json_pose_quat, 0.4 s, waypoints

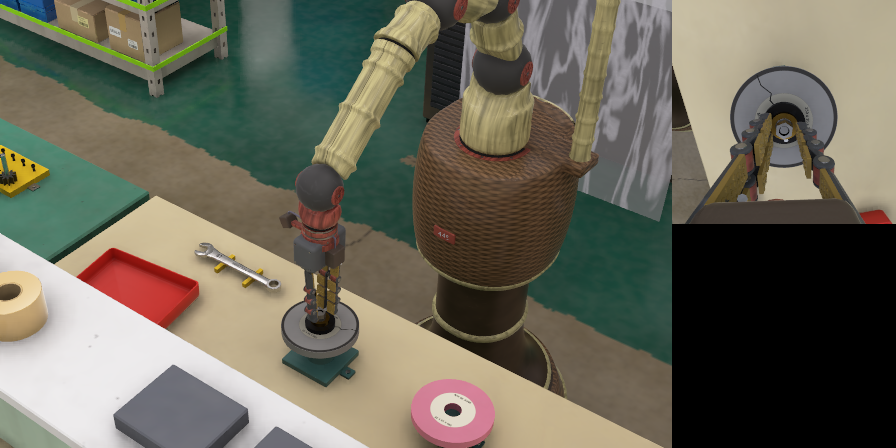R 703 71 141, 1 0 -100, 100 2 1, 29. Camera 1714 1014 1431, -59 -52 -62, -67 74 0
{"arm": {"position": [0.703, 0.071, 0.141], "rotation": [0.004, 0.700, 0.714, 0.002], "gripper": 0.029}}

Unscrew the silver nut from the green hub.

{"arm": {"position": [0.702, 0.070, 0.143], "rotation": [0.001, 0.948, 0.318, 0.005]}}
